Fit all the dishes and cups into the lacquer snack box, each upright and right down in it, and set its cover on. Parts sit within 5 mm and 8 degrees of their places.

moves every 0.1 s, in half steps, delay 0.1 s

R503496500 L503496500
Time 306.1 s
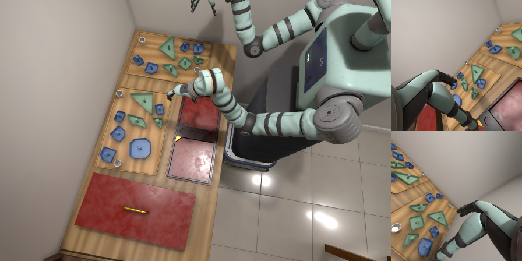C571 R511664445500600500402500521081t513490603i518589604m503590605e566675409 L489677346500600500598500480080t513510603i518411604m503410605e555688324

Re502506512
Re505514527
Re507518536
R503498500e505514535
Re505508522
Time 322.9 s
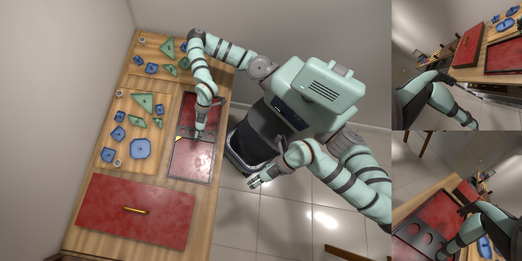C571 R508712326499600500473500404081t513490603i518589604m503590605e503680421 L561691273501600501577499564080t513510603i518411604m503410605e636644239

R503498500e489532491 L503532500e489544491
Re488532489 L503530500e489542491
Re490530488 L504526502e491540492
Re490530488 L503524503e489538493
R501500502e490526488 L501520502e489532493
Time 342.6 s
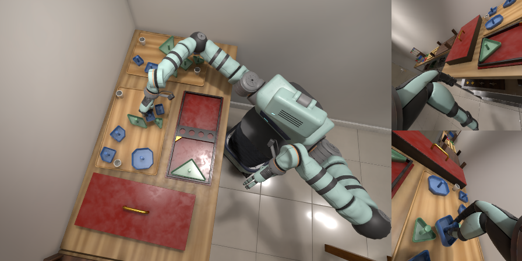C571 R454719347499600500437500422001t513530605i513551605m506537554e508687428 L562706274500600500577500564080t513510603i518411604m503410605e634661236

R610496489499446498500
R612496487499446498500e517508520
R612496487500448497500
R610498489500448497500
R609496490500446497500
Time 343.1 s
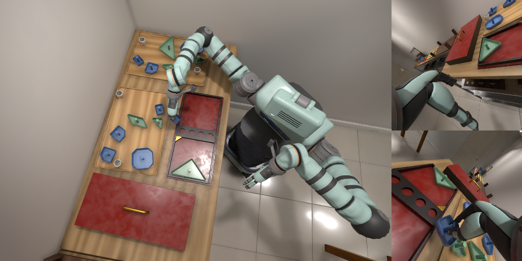C571 R483719344499600500482500402001t513530605i513551605m506537554e514688435 L562706273500600500577500564080t513510603i518411604m503410605e633661236

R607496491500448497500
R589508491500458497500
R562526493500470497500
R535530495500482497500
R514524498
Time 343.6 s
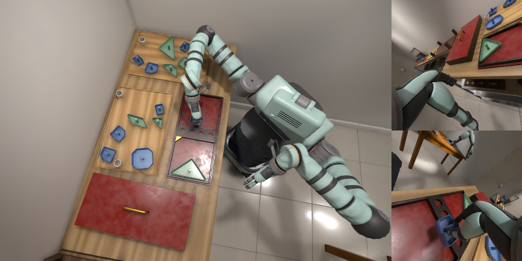C571 R506723342500600500520500402001t513530605i513551605m506537554e515688435 L562706273500600500577500564080t513510603i518411604m503410605e633661236

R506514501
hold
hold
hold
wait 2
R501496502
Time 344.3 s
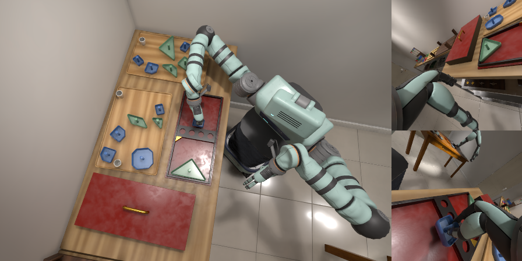C571 R506726342501600500521500402001t513530605i513551605m506537554e515688435 L562706273500600500577500564080t513510603i518411604m503410605e633661236

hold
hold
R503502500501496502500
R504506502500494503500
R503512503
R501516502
